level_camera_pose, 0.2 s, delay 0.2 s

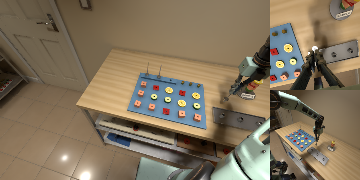R 502 516 411, 0 100 1, 97 0 -26, 3. Base. Camera 659, 0 78 63, 100 0 0
R626629353500600501597500474003 B500500500

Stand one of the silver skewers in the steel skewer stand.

R647629338500600500597500474000
